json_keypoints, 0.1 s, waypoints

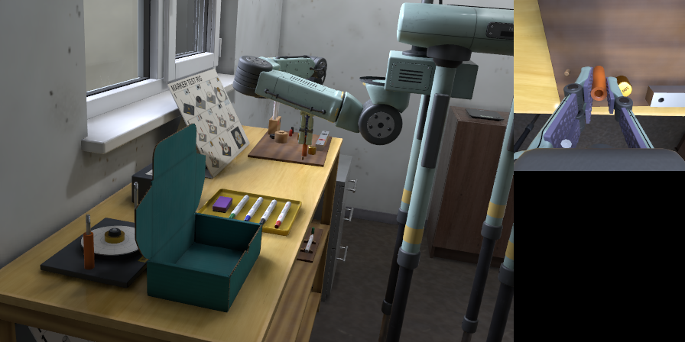R 461 -346 71, 0 0 -100, 2 -100 0, 16. Base. Camera 229 1382 521, 21 -92 -32, -97 -25 7
{"arm": {"points": [460.8, -346.2, 191.3, 460.3, -328.4, 71.3, 461.1, -364.4, 71.3]}, "base": [0.0, 0.0, 0.000]}

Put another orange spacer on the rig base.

{"arm": {"points": [460.8, -346.8, 207.3, 460.4, -332.9, 87.3, 461.0, -359.9, 87.3]}, "base": [-0.4, 0.3, 0.000]}
